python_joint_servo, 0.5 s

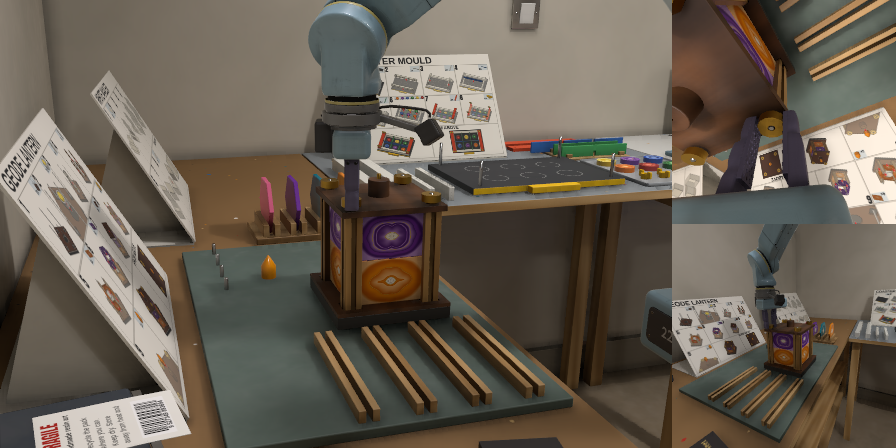R joints 15 33 -5 95 -13 61 -21, 564 -166 179, 0 0 -100, 29 96 0, 22. Torso joints 529. Base. Camera 804 655 406, -25 -92 -29, -97 26 0
arm.servo_j([0.260, 0.576, -0.087, 1.659, -0.227, 1.070, -0.364])
arm.gripper.move(0.022)
torso.move(0.529)
base.move(0.000, 0.000, 0.000)

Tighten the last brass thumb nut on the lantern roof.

arm.servo_j([0.071, 0.625, -0.396, 1.618, -0.025, 1.121, 0.580])
arm.gripper.move(0.017)
